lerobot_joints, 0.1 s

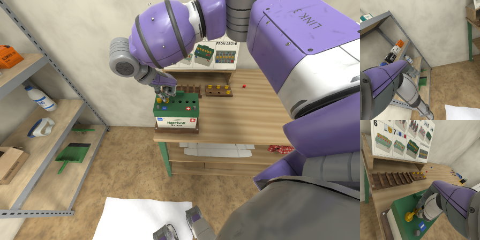R joints 122 24 -116 98 85 -103 155, 479 -156 1020, -1 0 -100, 9 -100 0, 0, tips 9 38 124, 18 54 125, 7 44 65, -10 42 58. L joints 3 54 49 134 69 -98 14, 331 398 1095, 0 0 -100, -100 0 0, 96, tips 15 12 123, 21 -106 124, 4 -106 125, -13 -107 122. Torso joints 488. Base. Head -27 53. Camera 121 -34 1371, 53 -28 -80, -46 -89 0
{"right_j1.pos": 121.9, "right_j2.pos": 23.9, "right_j3.pos": -115.8, "right_j4.pos": 97.7, "right_j5.pos": 85.0, "right_j6.pos": -102.6, "right_j7.pos": 155.2, "right_grip.pos": 0, "right_thumb_x.pos": 8.5, "right_thumb_y.pos": 37.6, "right_thumb_z.pos": 123.6, "right_index_x.pos": 17.5, "right_index_y.pos": 53.9, "right_index_z.pos": 124.7, "right_middle_x.pos": 6.8, "right_middle_y.pos": 44.0, "right_middle_z.pos": 64.7, "right_ring_x.pos": -9.8, "right_ring_y.pos": 42.4, "right_ring_z.pos": 57.7, "left_j1.pos": 3.2, "left_j2.pos": 54.0, "left_j3.pos": 48.9, "left_j4.pos": 134.1, "left_j5.pos": 68.7, "left_j6.pos": -98.3, "left_j7.pos": 14.4, "left_grip.pos": 100, "left_thumb_x.pos": 15.1, "left_thumb_y.pos": 12.0, "left_thumb_z.pos": 123.1, "left_index_x.pos": 21.1, "left_index_y.pos": -105.7, "left_index_z.pos": 124.2, "left_middle_x.pos": 4.0, "left_middle_y.pos": -106.2, "left_middle_z.pos": 125.3, "left_ring_x.pos": -12.5, "left_ring_y.pos": -106.9, "left_ring_z.pos": 121.5, "t1.pos": 487.8, "forward.pos": 0.0, "left.pos": 0.0, "turn_left.pos": 0.0, "pan.pos": -27.5, "tilt.pos": 53.4}

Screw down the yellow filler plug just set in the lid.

{"right_j1.pos": 123.4, "right_j2.pos": 25.9, "right_j3.pos": -115.9, "right_j4.pos": 102.2, "right_j5.pos": 81.2, "right_j6.pos": -100.7, "right_j7.pos": 149.6, "right_grip.pos": 7, "right_thumb_x.pos": 15.5, "right_thumb_y.pos": 30.4, "right_thumb_z.pos": 124.6, "right_index_x.pos": 15.5, "right_index_y.pos": 63.0, "right_index_z.pos": 125.7, "right_middle_x.pos": 6.8, "right_middle_y.pos": 43.1, "right_middle_z.pos": 70.5, "right_ring_x.pos": -9.9, "right_ring_y.pos": 40.0, "right_ring_z.pos": 64.7, "left_j1.pos": 3.2, "left_j2.pos": 54.0, "left_j3.pos": 48.9, "left_j4.pos": 134.0, "left_j5.pos": 68.6, "left_j6.pos": -98.2, "left_j7.pos": 14.4, "left_grip.pos": 100, "left_thumb_x.pos": 15.0, "left_thumb_y.pos": 12.0, "left_thumb_z.pos": 123.1, "left_index_x.pos": 21.1, "left_index_y.pos": -105.6, "left_index_z.pos": 124.2, "left_middle_x.pos": 4.0, "left_middle_y.pos": -106.2, "left_middle_z.pos": 125.3, "left_ring_x.pos": -12.6, "left_ring_y.pos": -106.9, "left_ring_z.pos": 121.5, "t1.pos": 487.9, "forward.pos": 0.0, "left.pos": 0.0, "turn_left.pos": 0.0, "pan.pos": -27.4, "tilt.pos": 53.3}
